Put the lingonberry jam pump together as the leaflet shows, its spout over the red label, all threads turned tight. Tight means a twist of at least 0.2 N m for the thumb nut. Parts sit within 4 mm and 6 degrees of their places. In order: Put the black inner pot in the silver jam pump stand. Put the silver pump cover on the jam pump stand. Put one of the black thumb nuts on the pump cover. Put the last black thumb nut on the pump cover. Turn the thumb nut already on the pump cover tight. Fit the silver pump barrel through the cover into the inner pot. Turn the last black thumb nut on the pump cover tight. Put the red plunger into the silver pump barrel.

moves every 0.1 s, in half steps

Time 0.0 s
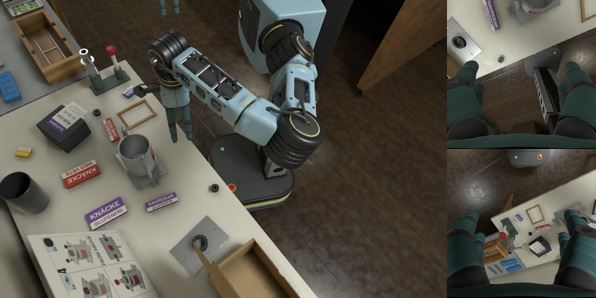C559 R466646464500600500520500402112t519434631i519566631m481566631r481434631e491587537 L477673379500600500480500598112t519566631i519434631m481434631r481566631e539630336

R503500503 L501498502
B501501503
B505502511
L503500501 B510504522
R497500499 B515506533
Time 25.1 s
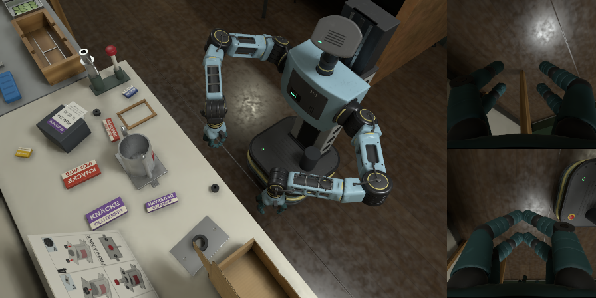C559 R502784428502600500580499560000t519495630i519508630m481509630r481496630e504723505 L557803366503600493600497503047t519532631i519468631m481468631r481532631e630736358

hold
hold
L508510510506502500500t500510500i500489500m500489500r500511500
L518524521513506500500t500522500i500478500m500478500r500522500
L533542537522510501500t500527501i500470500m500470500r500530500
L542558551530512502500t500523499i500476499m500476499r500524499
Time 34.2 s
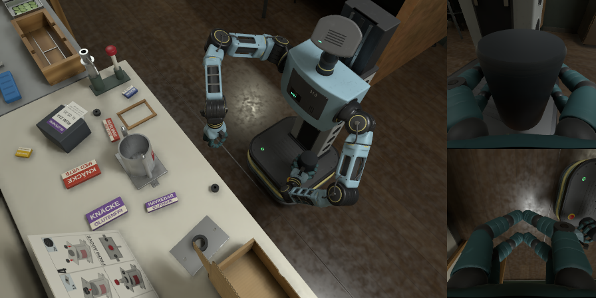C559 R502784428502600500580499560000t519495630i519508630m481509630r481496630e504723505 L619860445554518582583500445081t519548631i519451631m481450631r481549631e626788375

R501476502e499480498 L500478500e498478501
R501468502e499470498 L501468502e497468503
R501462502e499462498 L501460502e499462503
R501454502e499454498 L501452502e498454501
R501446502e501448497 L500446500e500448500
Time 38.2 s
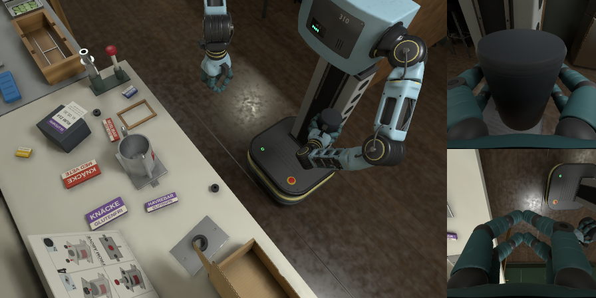C559 R502697428502600500580499560000t519495630i519508630m481509630r481496630e504637505 L618773445554518582583500445081t519548631i519451631m481450631r481549631e626702374

R501442502e499444498 L501444502e498444501
R501446502e499446498 L500446500e497446503
R501452504e499448498 L500454500e496450506
R503462503e499456498 L501462502e496458506
R501470504e499468498 L501470502e495468504
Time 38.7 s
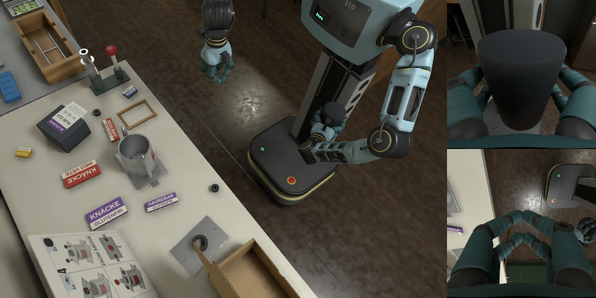C559 R502687428502600500580499560000t519495630i519508630m481509630r481496630e504626505 L618763445554518582583500445081t519548631i519451631m481450631r481549631e626691374

R501480502e499480498 L501478502e499478503
R501488502 Le498488501
hold
hold
hold
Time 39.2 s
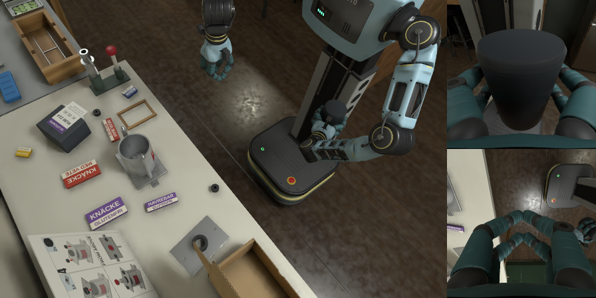C559 R502684428502600500580499560000t519495630i519508630m481509630r481496630e504624505 L618760445554518582583500445081t519548631i519451631m481450631r481549631e626689375

R501480502t500498501i500501500m500500501r500499500 L500500500499500503500
R503462501t500480504i500518503m500518504r500480504 L497504499496500506500
R506436500t500461504i500540503m500539503r500457503 L490512495492500514500
R516418496t500452500i500547500m500546500r500450500 L482520492490498519500
R534408490501500502500i500536498 L474528486485498529500
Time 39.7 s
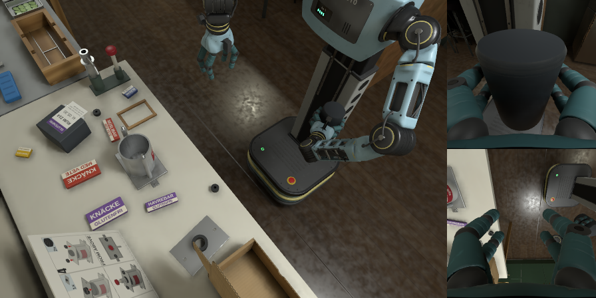C559 R503674428501600499580499560073t519455634i519544634m481544634r481457634e505621505 L616763444552525581583504445081t519548631i519451631m481450631r481549631e626688374

R556408479t500481496 L463534481481498537500
R580420469t500494498m500508498r500492498 L450540474477498547500
R596436461i500502499 L436544466473496555500
R596452461501502502500 L420544457472496563500e501474480
R589462463t500501500m500499500 L407540451470498570500
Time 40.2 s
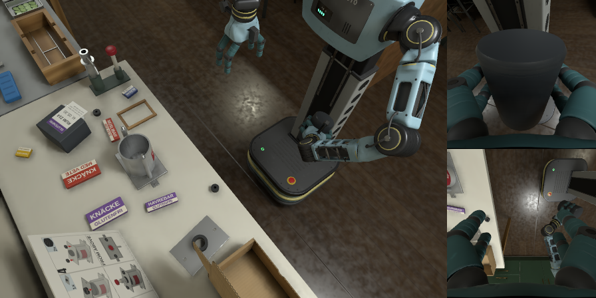C559 R520660420500600500580500559096t519444631i519556631m481557631r481444631e511613498 L604772437536554576579524444081t519548631i519451631m481450631r481549631e627685371

R571472472 L395530445468500576500
R551480481 L384518444467500578500
R529488492 L377502443467500580500e508470480
R515494499 L371488445470502581500e508470482
L369470444471504583500e508470482
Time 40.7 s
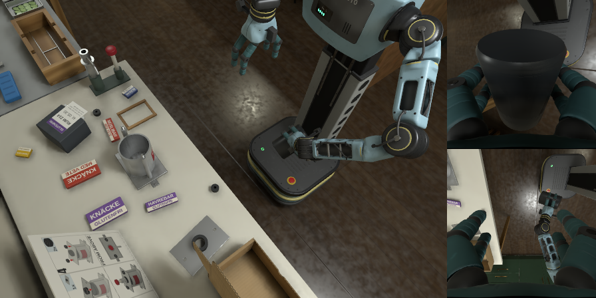C559 R528657417500600500581500559095t519445631i519556631m481556631r481444631e515611492 L579775425499579561557550435081t519548631i519451631m481450631r481549631e628679367

L367456446473504582500e511474483
L369438450473506584500
L370424454473506584500
L375406461474508586500
L381392465476508585500
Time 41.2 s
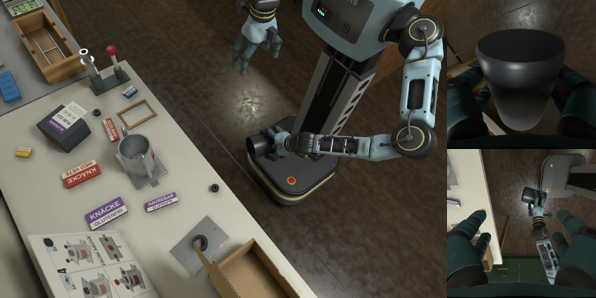C559 R528657417500600500581500559095t519445631i519556631m481556631r481444631e515611492 L551762415454575547520560423081t519548631i519451631m481450631r481549631e631674364

L390374472476510585500
L398362478477510587500e509472488
L412352485478512587500e501462485
L425342493479512589500e496458484
L442334504480514586500
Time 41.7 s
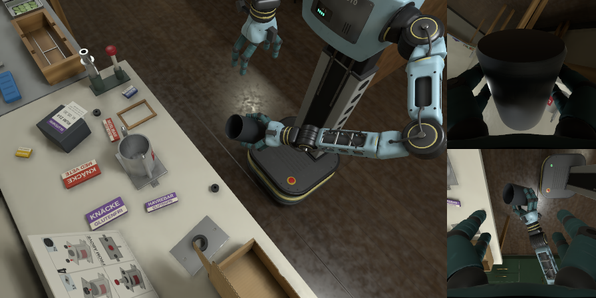C559 R528657417500600500581500559095t519445631i519556631m481556631r481444631e515611492 L530732410420543543479547414081t519548631i519451631m481450631r481549631e633668361

L457328509482514585500
L472332517483516583500
L488342519486516578500
L500360523487514569500e509482495
L508378523490512559500e505484496
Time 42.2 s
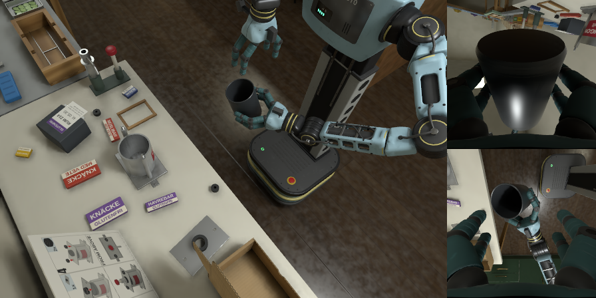C559 R528657417500600500581500559095t519445631i519556631m481556631r481444631e515611492 L526702413413505548454520414081t519548631i519451631m481450631r481549631e636663360

L512400521492512548500
L513420519495510538500
L511444513495508527500
L510462509499504520500
hold
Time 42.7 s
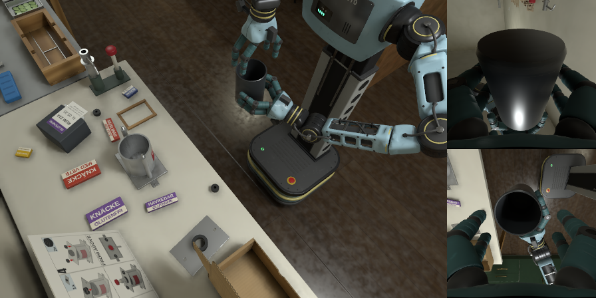C559 R528657417500600500581500559095t519445631i519556631m481556631r481444631e515611492 L528685416417484554445502417081t519548631i519451631m481450631r481549631e637660359

hold
hold
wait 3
L502498506
R500498506
L500496506
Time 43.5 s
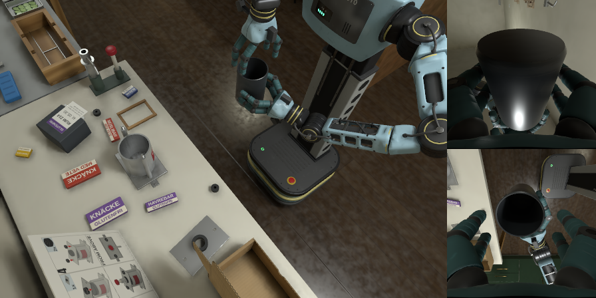C559 R528657417500600500581500559095t519445631i519556631m481556631r481444631e515611492 L528685416418483554445502417081t519548631i519451631m481450631r481549631e637661359

hold
hold
hold
hold
B502500500
B507500500
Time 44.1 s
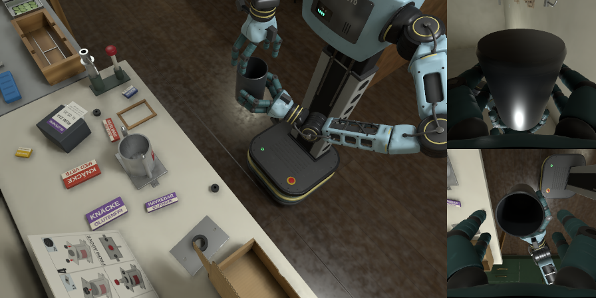C559 R528657417500600500581500559095t519445631i519556631m481556631r481444631e515611492 L528684416418483554445502417081t519548631i519451631m481450631r481549631e637661359

L501500502 B516500500
R496502499 B524500500
B531499500
B538499499
B544499499
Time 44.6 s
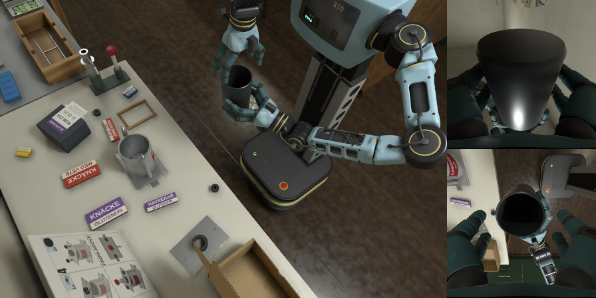C559 R514657408500600500581500559095t519445631i519556631m481556631r481444631e504611484 L515685407418483554445502417081t519548631i519451631m481450631r481549631e625661351

B548500500
B551500500
B553499499
B554499499
L499498504 B554499500
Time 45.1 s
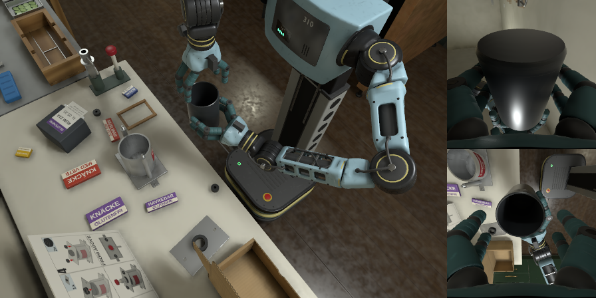C559 R491657391500600500581500559095t519445631i519556631m481556631r481444631e481611468 L491685391418483554445502417081t519548631i519451631m481450631r481549631e602661335

B553499500
B550499500
B545500499
B539500499
B533500500
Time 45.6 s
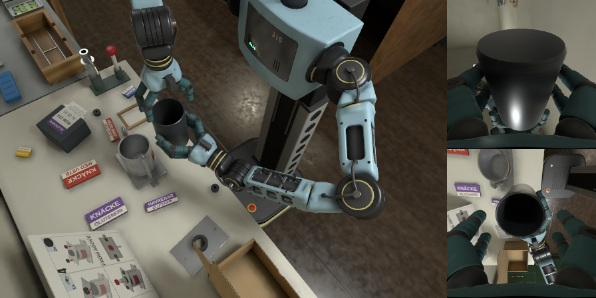C559 R470657377500600500581500559095t519445631i519556631m481556631r481444631e460611454 L471685376418483554444502417081t519548631i519451631m481450631r481549631e581661320

B527499500
B519499500
B511500500
hold
hold
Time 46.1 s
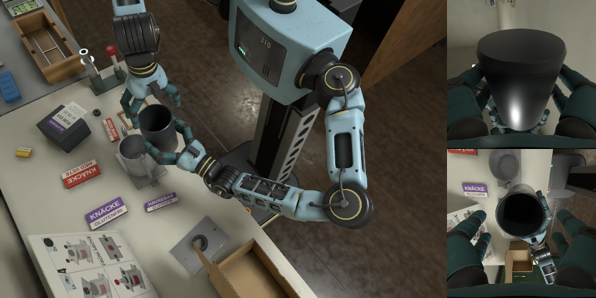C559 R464657373500600500581500559095t519445631i519556631m481556631r481444631e452610449 L465685372418483554444502417081t519548631i519451631m481450631r481549631e574661315

hold
hold
hold
R494516500501498497500
R496528499502498495500
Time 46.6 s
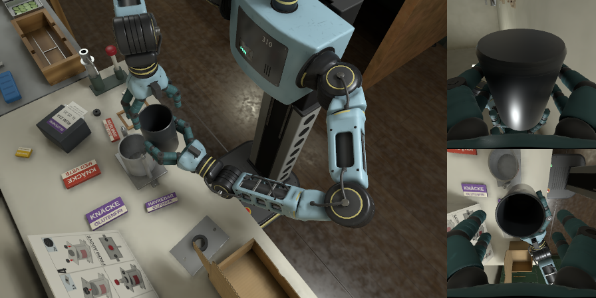C559 R464658373501600501581499559095t519445631i519556631m481556631r481444631e452611448 L465685372418483554444502417081t519548631i519451631m481450631r481549631e574661315

R498540501502498495500
R501544502501498496500
R501540502
R501532504
R501520504
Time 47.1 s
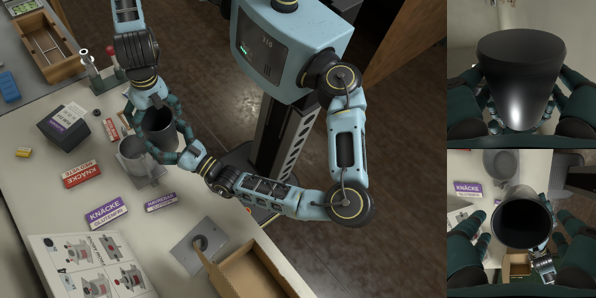C559 R464666373503600501580497560095t519445631i519556631m481556631r481444631e450615448 L465685372418483554445502417081t519548631i519451631m481450631r481549631e574661315

R501510504
hold
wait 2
Rt500504500i500495500m500496500r500504500
hold
Rt500504500i500495500m500496500r500504500
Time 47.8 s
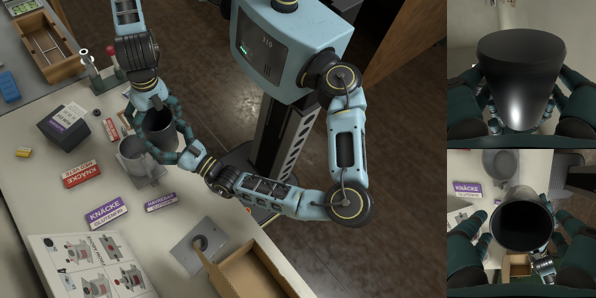C559 R464667373503600501580497560090t519447631i519553631m481553631r481446631e450615448 L465685372418483554444502417081t519548631i519451631m481450631r481549631e574661315

Rt500504500i500495500m500496500r500504500
Rt500504500i500495500m500495500r500504500
Rt500504500i500495500r500504500
Rt500504500i500495500m500495500r500504500
Rt500505500i500499500m500495500r500504500
Rt500505500r500504500
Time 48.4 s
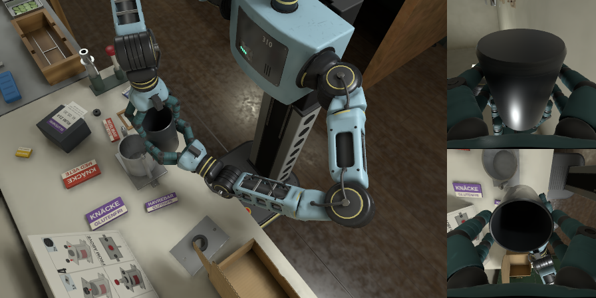C559 R464667373503600501580497560078t519454631i519548631m481546631r481453631e450615448 L465685372418483554444502417081t519548631i519451631m481450631r481549631e574661315

Rt500499500m500500499r500504500
Rt500502500i500494500m500496500
Rt500506500i500487500m500489500r500509500
Rt500511500i500482500m500483500r500515500
Rt500511500i500482500m500483500r500516500
hold
Ri500484500
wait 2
Lt500494501i500509501m500510501r500491501
Lt500499500i500499500m500499500r500499500
Lt500502500i500498500m500498500r500502500
Lt500504500i500496500m500496500r500504500
Lt500512500i500490500m500490500r500511500
Lt500515500i500487500m500488500r500514500
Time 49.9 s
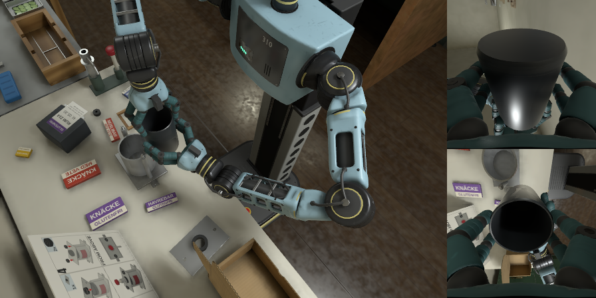C559 R464667373503600501580497560074t519455631i519546631m481545631r481454631e450615448 L465685372418483554444502417096t519556631i519444631m481444631r481556631e574661315

Lt500510500i500492500m500492500r500509500
Lt500503500r500503500
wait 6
L504500501
L509500497
R496498506 L520502486499500498500
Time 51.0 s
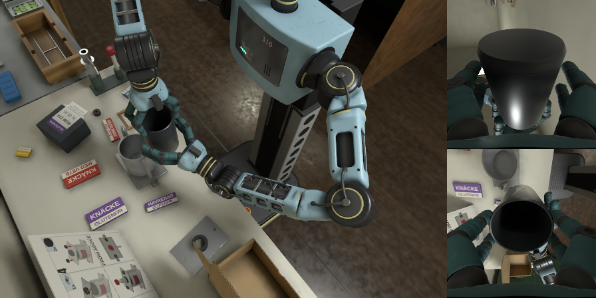C559 R464667373503600501580497560074t519455631i519546631m481545631r481454631e450615448 L466685372418483554445502417108t519562631i519438631m481438631r481562632e574661315

R484498510 L533504475499498496500
R473498514 L536516459500496483500
R462498518 L528536447501490463500
R454498521 L508554440505484443500
R449498523 L488568438506478430500
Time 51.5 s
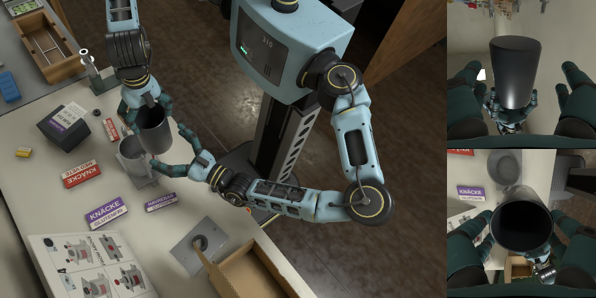C559 R459667375503600501580497560074t519455631i519546631m481545631r481454631e448616451 L471690363414497550450512414108t519562631i519438631m481438631r481562632e583656314

R446500526499500503500 L479574442507472425500
R444500527 L479574444508468423500
R444500527 L486570445508466423500
R444498527499500503500 L498566448508462423500e487500498
R445504524 L511562447506460423500e485504499
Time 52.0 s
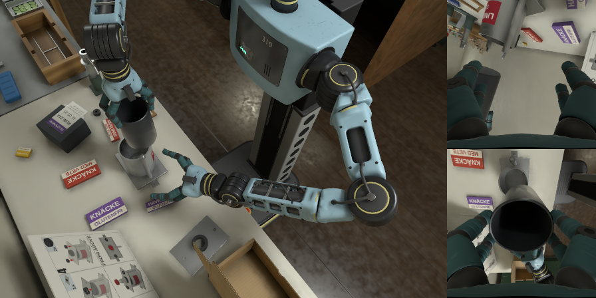C559 R447667379502600500580498560074t519455631i519546631m481545631r481454631e445617456 L467706351415542533482536409108t519562631i519438631m481438631r481562632e582652314

R449510523 L522556449507458425500
R460524519499500503500 L533548452505456426500
R473538514 L544538452503454427500
R486546509 L556528454499454428500
R496544506501500502500 L565518457497452429500
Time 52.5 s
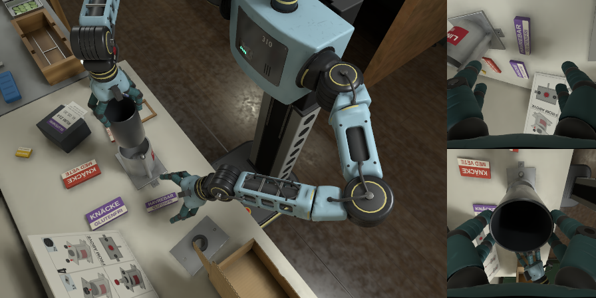C559 R439673382501600500580499560074t519455631i519546631m481545631r481454631e443620459 L474717339440579512531537412108t519562631i519438631m481438631r481562632e578652313

R501538504 L574506462495452429500
R503534503 L581494464492452431500
R503532501 L581484470489456436500
R501532502 L576478474488460445500
R501530504 L561478482490470455500e474476499
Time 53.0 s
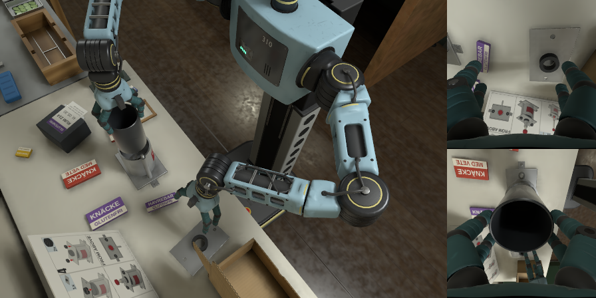C559 R439680382500600500580499560074t519455631i519546631m481545631r481454631e442623459 L491717332481598495568510428108t519562631i519438631m481438631r481562632e573647313

R501528504 L545482488493478469500
R501522504 L528488494494488479500
L515492499
R501506502
hold
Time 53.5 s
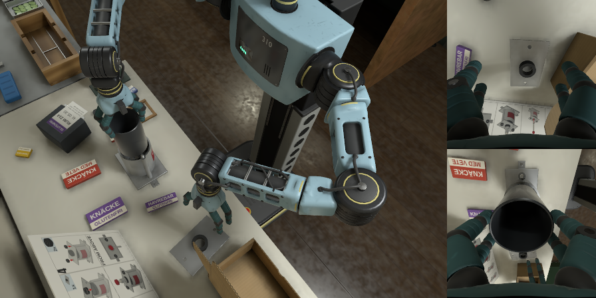C559 R439685383500600500580500560074t519455631i519546631m481545631r481454631e441625459 L497714330497599490576496435108t519562631i519438631m481438631r481562632e571645313

hold
hold
R503504503 L498512494t500494500i500505500m500506500r500495500
R503512503 L495524487t500488500i500511500m500512500r500489500
R503518503 L491544476500498500500i500511500
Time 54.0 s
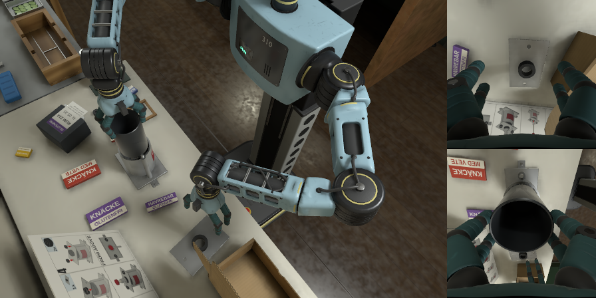C559 R439686383500600500580500560074t519455631i519546631m481545631r481454631e441625459 L496717328497599490576496435094t519554631i519444632m481445632r481555632e570645313

R503522501 L488558466t500489500i500511500m500511500r500490500
R501526504 L486566462t500489500i500510500m500511500r500490500
R501532504 L486564462t500489500i500511500m500511500r500490500
R501548504e498514494 L489554470t500489500i500510500m500511500r500490500
R501568502498502501500 L494540479t500489500i500510500m500511500r500490500
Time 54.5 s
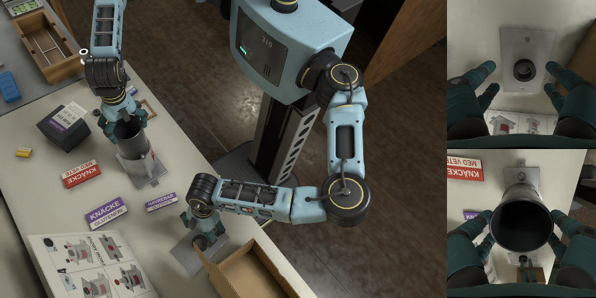C559 R439692382500600500580500560074t519455631i519546631m481545631r481454631e441628459 L494728321497600491576496435066t519540631i519458632m481458631r481543632e567650313

R501584504 L498522488t500495500i500511500m500510500r500490500
R501590504 Lt500495500i500504500m500505500r500491500
R501580504 L500502500i500505499m500504499r500496499
R501566502
R501550504 Lt500494499i500509499m500509499r500493499
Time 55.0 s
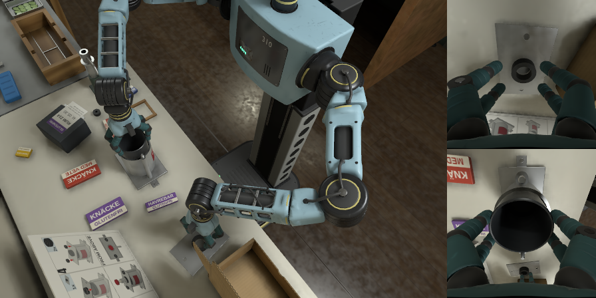C559 R439710382500600500581500559074t519455631i519546631m481545631r481454631e440634457 L493732319497599490576496435049t519532631i519467631m481468631r481533631e566651314

R503538503 Lt500498500i500503500m500503500r500496500
R503522503 Lt500500499i500501500m500500501r500499500
Lt500502500i500498500m500497500
hold
hold
hold
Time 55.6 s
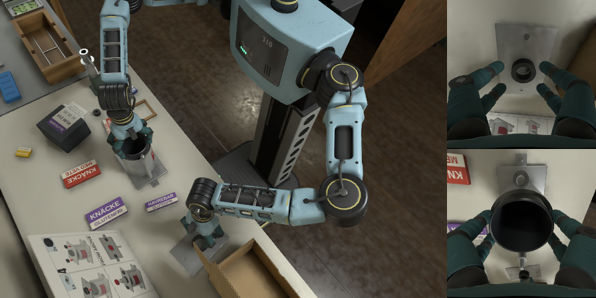C559 R439714383500600500581500559074t519455631i519546631m481545631r481454631e440637457 L493732319497599490576496435046t519531631i519469631m481469631r481531631e566651314

Rt499508500i501488500m501488500r501511500 L496508489
Rt500503500i500496500m500496500r500504500 L491520476
Rt500499500i500501500m500501500r500499500 L491538476
R501498502t500497500i500503500m500503500r500497500 L494550483
R501488502t500495500i500505500m500505500r500495500 L497548492e481514505
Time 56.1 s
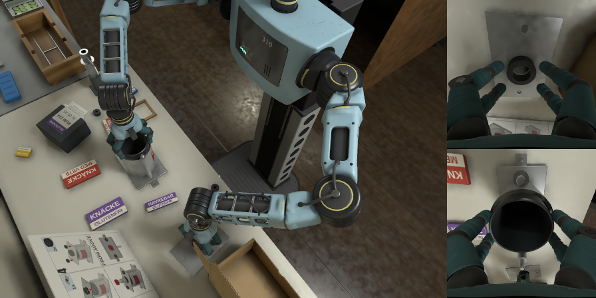C559 R439714382500600500581500559079t519453631i519548631m481547631r481452631e440637457 L492738315497600490576496436046t519531631i519469631m481469631r481531631e564653314

R501474502t500491500i500509500m500510500r500491500 L499538498499500503500
R501454502m500508500r500493500 L501522502
R496438508500494500500t500496500i500504500m500505500r500496500 L503510501
R478430527500466500500
R453432551500436500500
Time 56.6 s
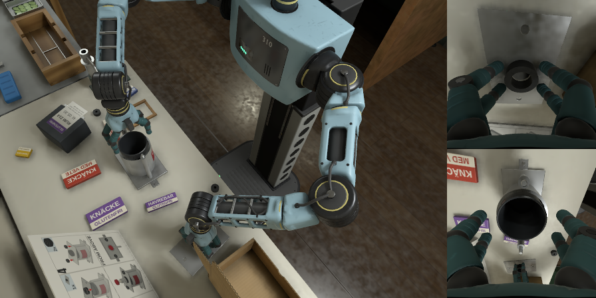C559 R438704384500600499574500567093t519445631i519555631m481554631r481445631e440633459 L492742315496599490576497435047t519531631i519468631m481469631r481531631e563654315

R427450575500412500500
R412472592502400499500
R405492601502396499500
R403502601500396500500 Li500500501
R404508603501396502500e497512573
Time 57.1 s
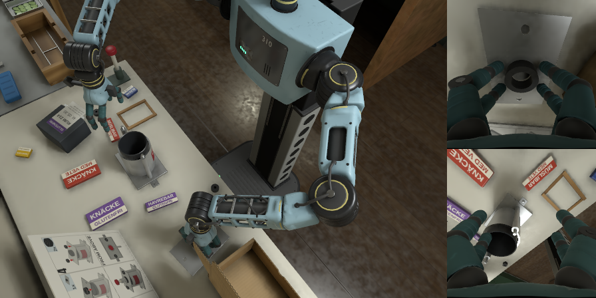C559 R419699403501600499514501599093t519445631i519555631m481554631r481445631e437633475 L491742315496599490576497435046t519531631i519469631m481469631r481531631e563655315

R404510603501396502500
R404510603501394502500
R403510601501396502500
R408510598501400502500
R417508588501408502500
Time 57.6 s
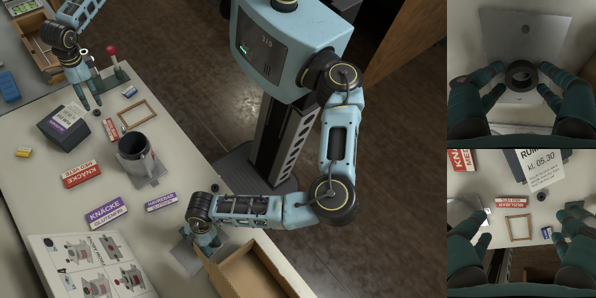C559 R399702423501600499445501583093t519445631i519555631m481554631r481445631e438637489 L491742315496599490576497436046t519531631i519469631m481469631r481531631e563654314

R434506571501426502500
R453504551503446501500
R473502531503468501500
hold
Li500498500
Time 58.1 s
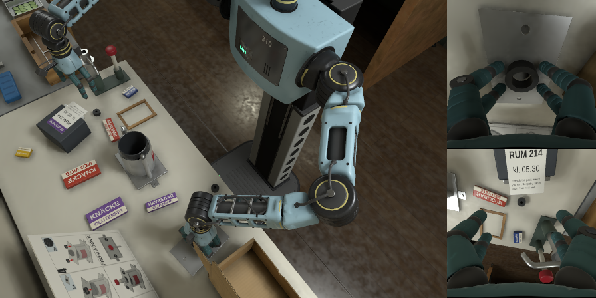C559 R391702432501600500422500563093t519445631i519555631m481554631r481445631e438638492 L491742315496599490576497436046t519531631i519469631m481469631r481531631e563654315

hold
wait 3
R504498499
hold
R504498499
hold
